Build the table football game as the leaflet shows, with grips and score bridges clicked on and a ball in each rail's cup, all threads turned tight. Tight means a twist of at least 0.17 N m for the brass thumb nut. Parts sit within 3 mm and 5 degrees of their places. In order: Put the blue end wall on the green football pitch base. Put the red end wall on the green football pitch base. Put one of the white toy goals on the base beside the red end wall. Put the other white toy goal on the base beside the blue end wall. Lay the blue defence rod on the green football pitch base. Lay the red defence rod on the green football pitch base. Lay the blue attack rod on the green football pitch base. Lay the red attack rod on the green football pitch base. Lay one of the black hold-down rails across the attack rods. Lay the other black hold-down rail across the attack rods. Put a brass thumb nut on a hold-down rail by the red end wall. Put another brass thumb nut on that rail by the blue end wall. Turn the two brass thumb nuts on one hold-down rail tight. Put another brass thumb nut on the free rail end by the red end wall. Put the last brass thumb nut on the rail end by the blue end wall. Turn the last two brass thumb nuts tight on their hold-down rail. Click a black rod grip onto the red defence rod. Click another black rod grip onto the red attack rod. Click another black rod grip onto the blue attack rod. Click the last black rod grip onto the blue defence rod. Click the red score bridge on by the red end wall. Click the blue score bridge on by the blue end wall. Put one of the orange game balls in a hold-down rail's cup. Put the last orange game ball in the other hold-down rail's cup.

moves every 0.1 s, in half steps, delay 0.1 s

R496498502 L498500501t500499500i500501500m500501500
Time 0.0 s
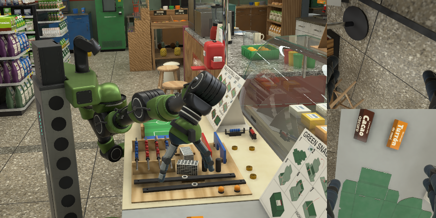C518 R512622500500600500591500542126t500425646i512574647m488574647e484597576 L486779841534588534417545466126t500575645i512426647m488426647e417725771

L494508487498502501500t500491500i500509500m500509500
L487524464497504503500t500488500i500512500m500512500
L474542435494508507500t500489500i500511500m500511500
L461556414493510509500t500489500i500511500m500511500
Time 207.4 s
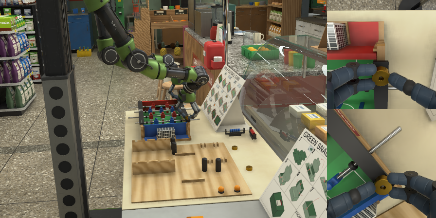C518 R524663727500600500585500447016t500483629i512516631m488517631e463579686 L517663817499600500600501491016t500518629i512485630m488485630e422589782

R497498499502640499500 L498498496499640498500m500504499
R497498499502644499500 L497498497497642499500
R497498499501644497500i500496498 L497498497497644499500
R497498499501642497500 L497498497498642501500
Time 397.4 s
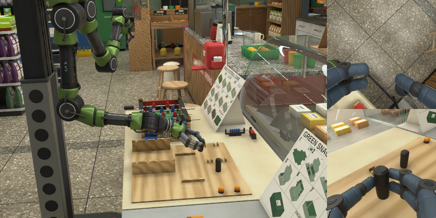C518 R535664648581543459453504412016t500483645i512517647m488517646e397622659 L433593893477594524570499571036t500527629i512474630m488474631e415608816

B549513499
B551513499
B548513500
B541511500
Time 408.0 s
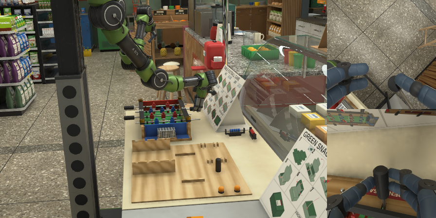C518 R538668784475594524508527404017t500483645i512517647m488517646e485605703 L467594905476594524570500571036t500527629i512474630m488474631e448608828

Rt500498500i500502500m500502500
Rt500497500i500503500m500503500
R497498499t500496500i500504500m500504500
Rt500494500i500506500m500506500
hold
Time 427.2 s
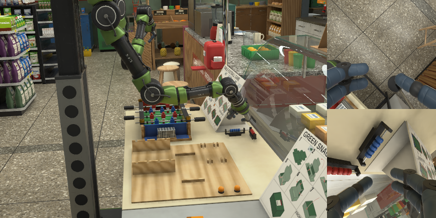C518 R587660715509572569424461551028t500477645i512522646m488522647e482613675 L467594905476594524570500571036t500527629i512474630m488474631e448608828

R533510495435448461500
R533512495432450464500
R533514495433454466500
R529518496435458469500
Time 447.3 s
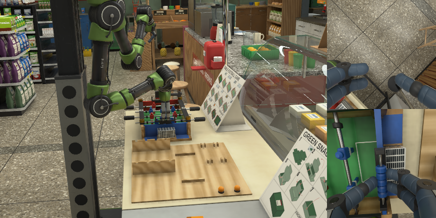C518 R496658719499600499511499401009t500487644i512514646m488513647e424621662 L467594905476594524570500571036t500527629i512474630m488474631e449608828

R497508499
R497506497t500523488i500479490
R498504496
hold
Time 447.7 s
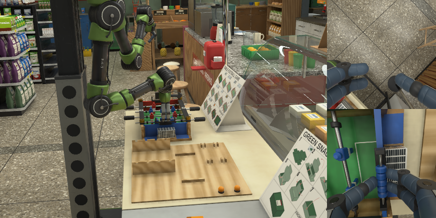C518 R496659719499600499511499401010t500487644i512514646m488513647e424621662 L467594905476594524570500571036t500527629i512474630m488474631e449608828

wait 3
R499500498
R499504498
R499508498
R499510498
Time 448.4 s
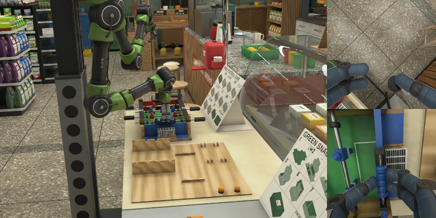C518 R496660719499600499511499401009t500487644i512514646m488513647e424621662 L467594905476594524570500571036t500527629i512474630m488474631e449608828

R499512498
R497512499
R497516499
R497520499
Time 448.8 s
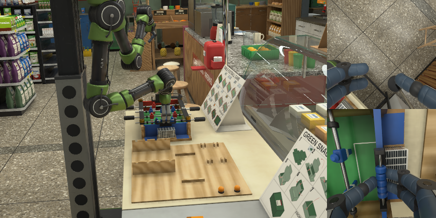C518 R496661719499600499511499401009t500487644i512513645m488512646e424621662 L467594905476594524570500571036t500527629i512474630m488474631e449608828

R499522498
Rt500525487i500482492m500478490 L499498498
R499520498
hold
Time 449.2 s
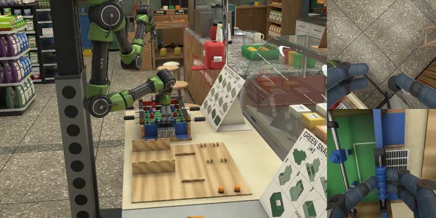C518 R496662719499600499511499401008t500487644i512513645m488512646e424621662 L467594905476594524570500571036t500527629i512474630m488474631e449608827

hold
R497506499
R497500499t500518491i500487495m500484494
Rt500506498i500495499m500494499
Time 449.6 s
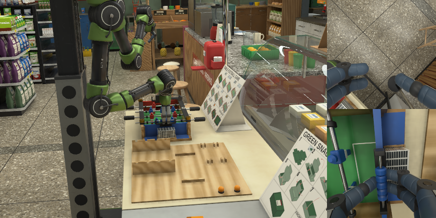C518 R496663719499600498511498401007t500488644i512512645m488511645e424621662 L467594905476594524570500571036t500527629i512474630m488474631e449608828

R497500499t500499500i500501500m500501500
Rt500498500i500502500m500502500
Rt500497500i500503500m500503500
R499500498t500496500i500503500m500503500
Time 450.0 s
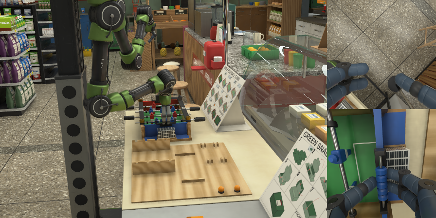C518 R496663719499600498511499401012t500485644i512515645m488514646e424621662 L467594905476594524570500571036t500527629i512474630m488474631e449608828

Rt500495500i500505500m500506500
Rt500495501i500504501
Rt500496501
Ri500502501m500502501
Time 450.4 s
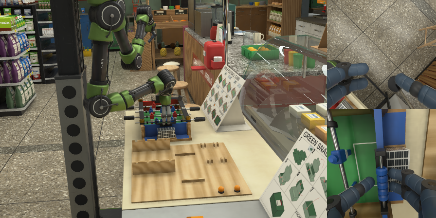C518 R496663719499600499511499401022t500480645i512519646m488519646e424621662 L467594905476594524570500571036t500527629i512474630m488474631e449608828

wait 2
R497486499
R498474496
R502462490500504500500
R507460480500510500500t500495500i500505500m500505499
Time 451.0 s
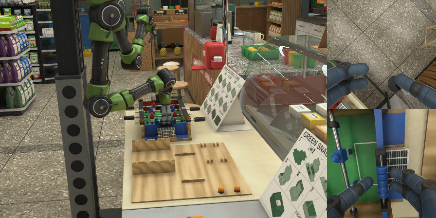C518 R496661719499600499511499401025t500478645i512521646m488521647e424621662 L467594905476594524570500571036t500527629i512474630m488474631e449608828

R515462465500518500500m500505499
R522466449500524500500m500504500
R528472433500528500500
R532474423499530498500
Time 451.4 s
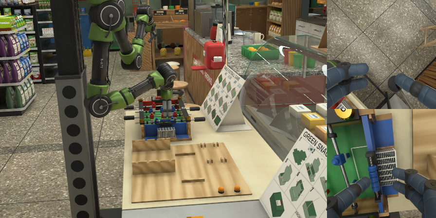C518 R499654714499600499502499400034t500474645i512525646m488525646e424621663 L467594905476594524570500571036t500527629i512474630m488474631e449608828

R536480412499534498500
R542484406499536498500
R546488395500540500500
R549490387498542501500
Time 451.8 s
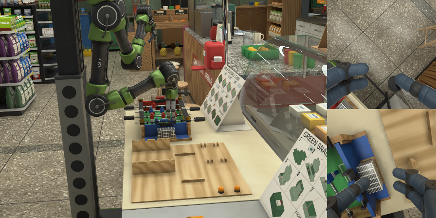C518 R506650699499600500481500402035t500474645i512526646m488526647e422621667 L467594905476594524570500571036t500527629i512474630m488474631e449608828

R553494377498546501500
R557498371497548499500
R561504363497550499500
R562506360497550499500
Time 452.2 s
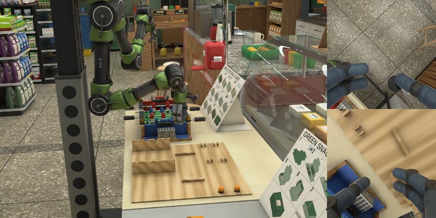C518 R516649678499600500455500411035t500473645i512526646m488526647e428622671 L467594905476594524570500571036t500527629i512474630m488474631e449608828

R563510357497550499500
R563512357497550499500
R563516357497552499500
R563518357497552499500
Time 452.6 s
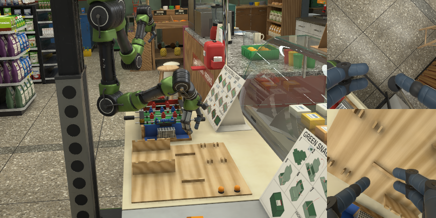C518 R527650654499600501430500429035t500473645i512526646m488526647e440623670 L467594905476594524570500571036t500527629i512474630m488474631e449608828

R563522357499550498500
R563524357497550497500
R563526357497550499500
R563528357497550499500
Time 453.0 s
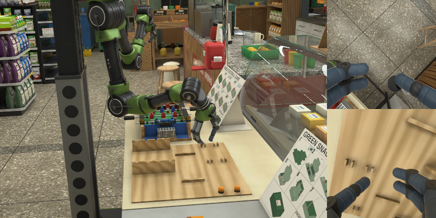C518 R539654629499600501411500454035t500473645i512526646m488526647e452622662 L467594905476594524570500571036t500527629i512474630m488474631e448608828

R562530360497550499500
R561534363497550497500
R558536368497548497500
R555538376497546497500
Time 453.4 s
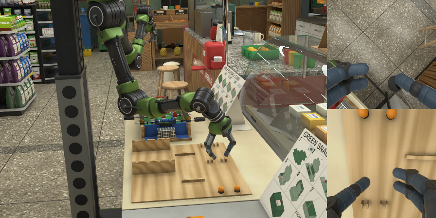C518 R550660604499600501401499483035t500473645i512526646m488526647e465618651 L467594905476594524570500571036t500527629i512474630m488474631e448608828

R548538394497540499500
R539536413497534499500
R528534438497526499500
R517530460497518499500
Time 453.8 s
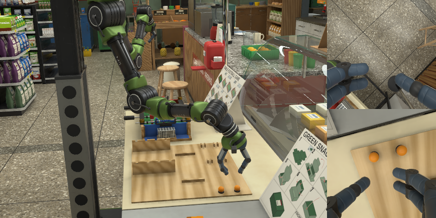C518 R559667585499600501400499509035t500473645i512526646m488526647e475611640 L467594904476594524570500571036t500527629i512474630m488474631e448608828

R509520481497510499500
hold
hold
hold
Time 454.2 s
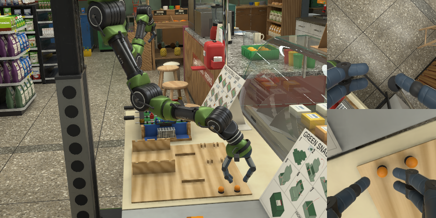C518 R562671579500600500402500517035t500473645i512526646m488526647e479608637 L467594904476594524570500571036t500527629i512474630m488474631e448608828

hold
hold
hold
R500498500
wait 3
R498520501
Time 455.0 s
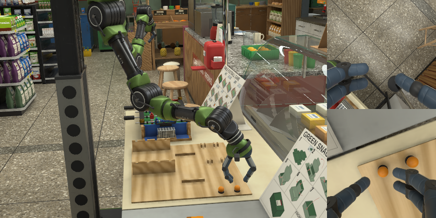C518 R562671579500600500402500517035t500473645i512526646m488526647e479608638 L467594905476594524570500571036t500527629i512474630m488474631e448608828

R496538502501502497500t500503500i500496500m500496500
R496548502t500504500i500495500m500495500
R498542501t500504500m500495500
R498526501t500504500i500495500m500495500
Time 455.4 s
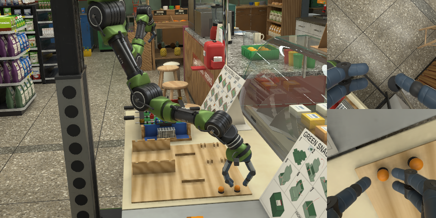C518 R562676580500600500402500518030t500476645i512523646m488523647e479608637 L467594905476594524570500571036t500527629i512474630m488474631e448608828

R498512501t500504500i500495500m500495500
Rt500504500i500495500m500495500
Rt500504500i500495500m500495500
Rt500504500i500495500m500495500
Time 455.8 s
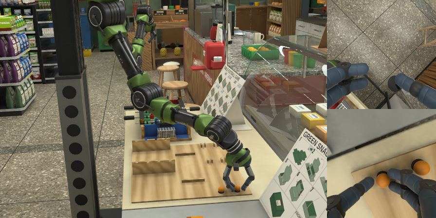C518 R562680580501600500402501518020t500481645i512517646m488517647e479608637 L467594904476594524570500571036t500527629i512474630m488474631e448608828

Rt500504500i500501500m500495500
Rt500501500i500499500m500499500
R498496501t500503498i500496498m500497498
R498480505500496500500t500505498i500493498m500495498
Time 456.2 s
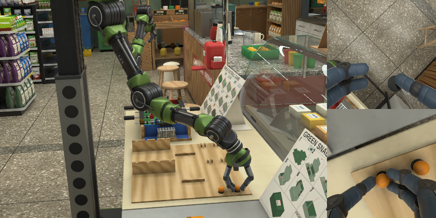C518 R562680580501600500402501518015t500483646i512517647m488515647e479608637 L467594905476594524570500571036t500527629i512474630m488474631e448608828

R495462518500492500500i500494498m500495498
R488450549500482500500
R481446587500472500500
R474448620500464500500t500506498m500495498
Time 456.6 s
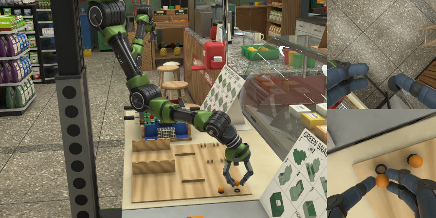C518 R561675583501600500401501513014t500483645i512515646m488514647e477610640 L467594904476594524570500571036t500527629i512474630m488474631e448608828

R470452642500460500500t500507498i500494498
R467458651501458502500t500508497m500494498
R467462656501458502500
R467464656503458501500
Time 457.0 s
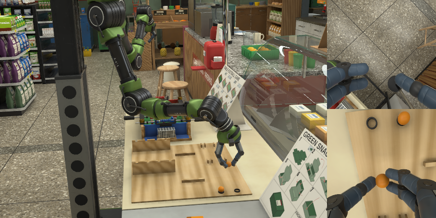C518 R556666606501600499400501490013t500484645i512515646m488514646e466617652 L467594905476594524570500571036t500527629i512474630m488474631e448608828

R466468658503458501500i500493498
R466470658503458501500
R466472658502458499500
R468474658502458499500
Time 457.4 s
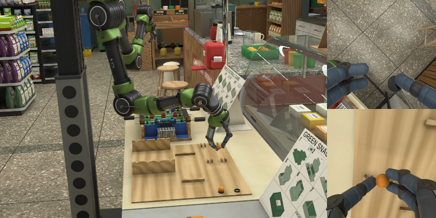C518 R550660634501600499406500465013t500484645i512515646m488514646e456621663 L467594905476594524570500571036t500527629i512474630m488474631e448608828

R468476658503458501500
R466478658503458501500
R466480658503458501500
R466482658503458501500
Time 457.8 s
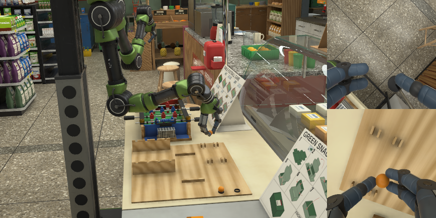C518 R544655663501600499418500442013t500484645i512515646m488514646e448623669 L467594905476594524570500571036t500527629i512474630m488474631e448608828

R468482658503458501500
R466484658503458501500
R466486658503458501500
R467488660502458499500
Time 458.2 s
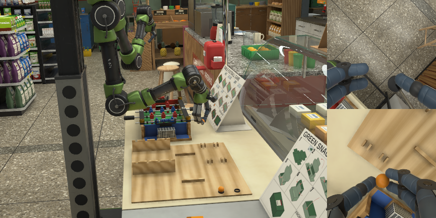C518 R538652691501600499436500423013t500484645i512515646m488514646e445623671 L467594905476594524570500571036t500527629i512474630m488474631e448608828

R467490660502458499500
R467492660503458501500
R467494660503456501500
R467496660503456501500
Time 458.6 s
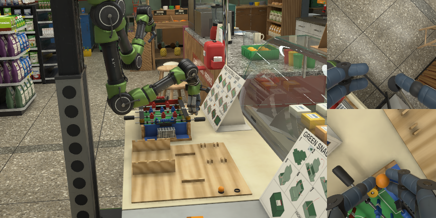C518 R532650719501600499458499409013t500484645i512515647m488514646e448622673 L467594905476594524570500571036t500527629i512474630m488474631e449608828

R465500661503456501500
R465504657503458501500
R468510649503460501500
R471514630502464499500
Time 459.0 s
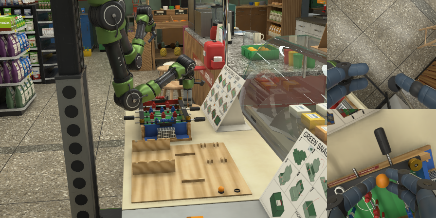C518 R526650748501600499483499401013t500484645i512515646m488514646e456621682 L467594905476594524570500571036t500527629i512474630m488474631e448608828

R476516611502468499500
R483520581503476501500
R489520555503482501500
R492516527
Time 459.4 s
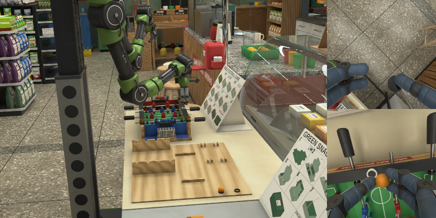C518 R522653768501600499503499400013t500484645i512515647m488514646e462618692 L467594905476594524570500571036t500527629i512474630m488474631e448608828

hold
R496500502502498499500
hold
hold
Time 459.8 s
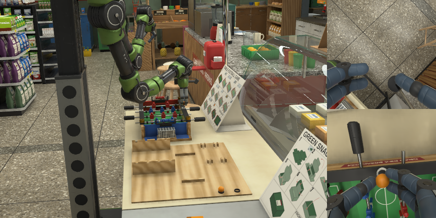C518 R521656772500600500508500400013t500484645i512515647m488514646e463617694 L467594905476594524570500571036t500527629i512474630m488474631e448608828

R499500498
R499502498
R498506496
R498508496
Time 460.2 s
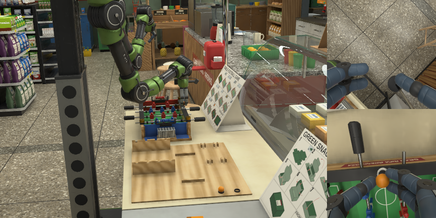C518 R521656772501600500508500400013t500484645i512515647m488514646e463617694 L467594905476594524570500571036t500527629i512474630m488474631e448608828

R498510496
R497510499
R497510499501498502500
R497508499
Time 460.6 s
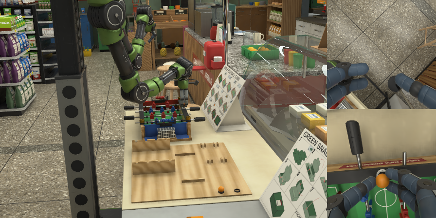C518 R521658772500600500508500400013t500484645i512515647m488514646e462617693 L467594905476594524570500571036t500527629i512474630m488474631e448608828

R499506498
R499506498
R498506496
hold
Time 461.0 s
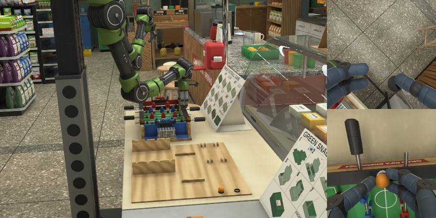C518 R521659772500600500509500400013t500484645i512515647m488514646e463617693 L467594905476594524570500571036t500527629i512474630m488474631e448608828

hold
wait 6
Rt500503499i500496499m500497499
Rt500499500i500499500m500499500
Rt500499500i500502500m500502500
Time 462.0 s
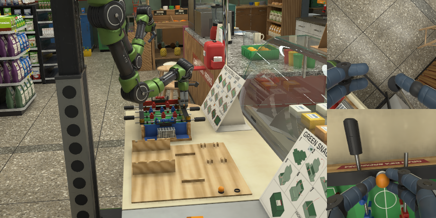C518 R521660772500600500509500400014t500483645i512515647m488514646e462617693 L467594905476594524570500571036t500527629i512474630m488474631e448608828

Rt500498500i500503500m500503500
Rt500497500i500504500m500504500
Rt500493500i500508500m500509500
Rt500495500m500507500
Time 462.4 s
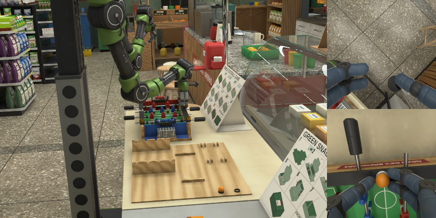C518 R521660772500600500509500400021t500480645i512518647m488517647e462617693 L467594905476594524570500571036t500527629i512474630m488474631e448608828

Ri500504500m500505500
Rt500498501
hold
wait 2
R498476496
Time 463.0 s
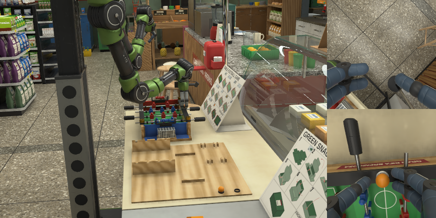C518 R521660772500600500509500400032t500475646i512524647m488524647e462617693 L467594905476594524570500571036t500527629i512474630m488474631e448608828

R499456487500502500500
R504446455500508500500
R508452412500512500500t500499500i500502500m500502500
R513464373500516500500
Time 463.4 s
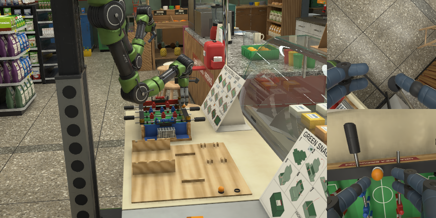C518 R521653768500600500506500400032t500475646i512524647m488524647e462617692 L467594905476594524570500571036t500527629i512474630m488474631e448608828

R516474351500518500500
R516482341500518500500
R517488338497518499500
R517492338497518499500
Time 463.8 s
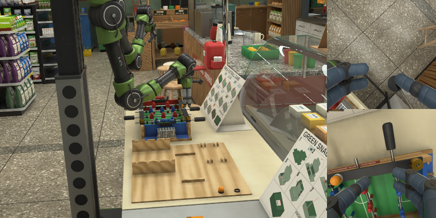C518 R525648742500600501495501400035t500474646i512525647m488525647e456621681 L467594905476594524570500571036t500527629i512474630m488474631e448608828

R519496337498518501500
R518500335498518501500
R518504335498518501500
R518506335498518501500
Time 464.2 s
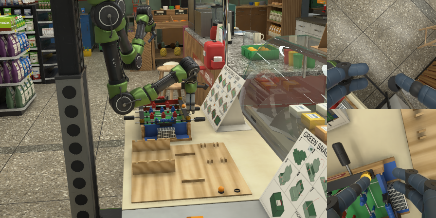C518 R529648713500600501484501401035t500474646i512525647m488525647e449622673 L467594905476594524570500571036t500527629i512474630m488474631e448608828

R518508335497518499500
R518510335497518499500
R518512335497518499500
R518514335498518501500
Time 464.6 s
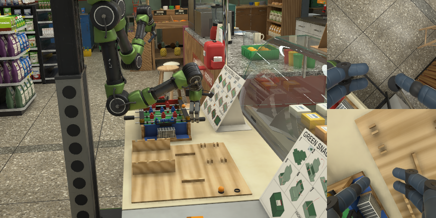C518 R532649684500600501473501404035t500474646i512525647m488525647e446623670 L467594905476594524570500571036t500527629i512474630m488474631e448608828

R518516335498518501500
R521518336498518501500
R519520337498520501500
R518520335497520499500
